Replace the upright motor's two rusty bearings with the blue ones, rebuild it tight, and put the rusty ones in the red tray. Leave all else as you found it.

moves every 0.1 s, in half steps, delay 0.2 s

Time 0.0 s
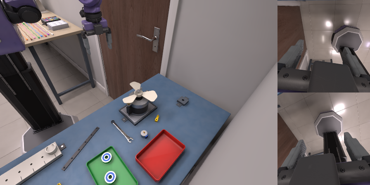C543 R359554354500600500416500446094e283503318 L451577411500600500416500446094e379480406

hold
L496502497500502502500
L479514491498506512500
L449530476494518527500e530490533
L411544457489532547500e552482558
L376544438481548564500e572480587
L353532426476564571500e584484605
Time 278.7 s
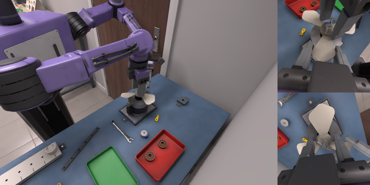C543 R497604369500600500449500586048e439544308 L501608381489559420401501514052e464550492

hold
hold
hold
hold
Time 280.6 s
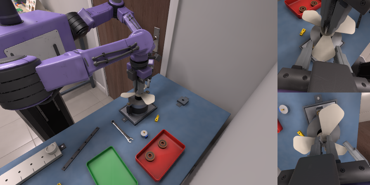C543 R498604369501600500432500574014e439543308 L501608381489559420401501514052e464550492

R503506496502630502500
R503506496502634502500
R503506496502634502500
R503506494500636502500
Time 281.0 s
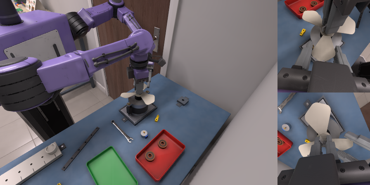C543 R498604369501600500478500598014e439545308 L501608381489559420401501514052e464550492

R503506494500636502500
R503506494500636502500
R501506494502636502500 L498514498
R501506494502632502500
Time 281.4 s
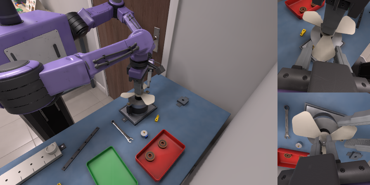C543 R498604369501600500542500591014e440546308 L501608381489559420401501514052e464550492

R501506492502606502500
hold
hold
hold
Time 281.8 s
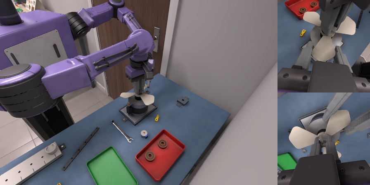C543 R498604369501600500587499549015e440548308 L501608381489559420401502515052e465550492

hold
hold
R502502498500500500500 L502502498500500500500
hold
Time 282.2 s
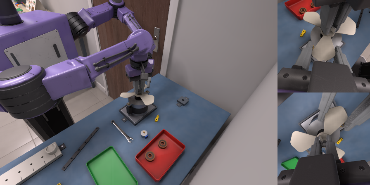C543 R498604369501600500592499538015e440549307 L501608381489559420401502515052e465550492

hold
hold
R500500500500500500500 L500500500500500500500
hold
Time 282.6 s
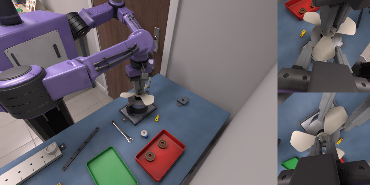C543 R498604369501600500592499539014e440549307 L501607381489559420401503516052e464550492

hold
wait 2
R503504496500500500534 L500500498500500500514
R503506494
hold
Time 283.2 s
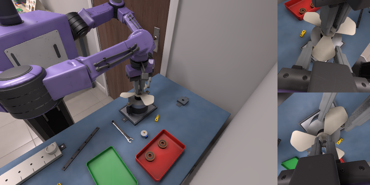C543 R498604369501600500592499539014e440549308 L501607381489559420401503516052e464550492

R501498494500502500500 L499498504502498502500
R501464496500506500500 L501486522503496505500
R497428495500510500500 L508470546510496503500
R484408486 L537462578539496498500
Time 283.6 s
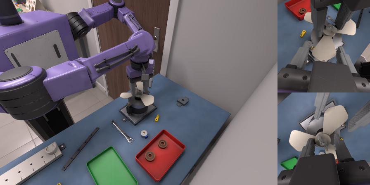C543 R498604368500600500592499538048e440549307 L502607381489559420401502516066e465550492

R464410469 L574462606572498492500
R438426442 L622466608603498487500e553370427
R417442415 L658466598622498483500e584320365
R400458397 L669462577622498481500e593318319
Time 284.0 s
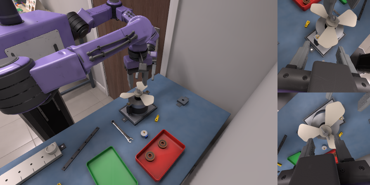C543 R496592366501600500594499535048e438543305 L507603392490573432401500515066e461552495

R389468389 L660460555614498482500e583352300
R390476395500500502500 L616466535583500486500e558406339
R402484411 L570476518
R430490437
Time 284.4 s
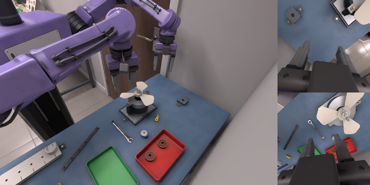C543 R482586352501600501594499534048e431539289 L530598404497599484401499514066e473527475

R458496466
hold
hold
hold
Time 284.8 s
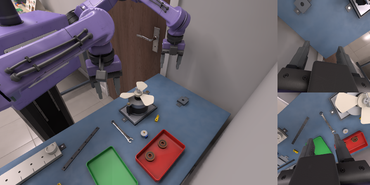C543 R471584343501600501594499534048e421538276 L536596406500600499401500514066e477521462

R498500498
hold
hold
hold
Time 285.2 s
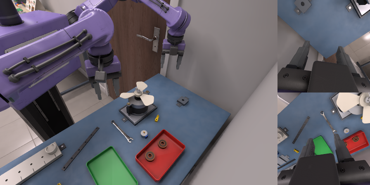C543 R471584342500600500594500534048e421538275 L536596406500600500401500514066e477521462

hold
hold
hold
hold
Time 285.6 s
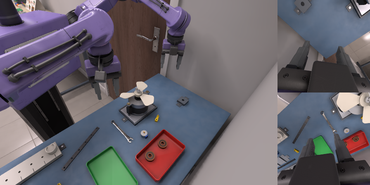C543 R471584342500600500594500534048e421538275 L536596406500600500401500514066e477521462

hold
hold
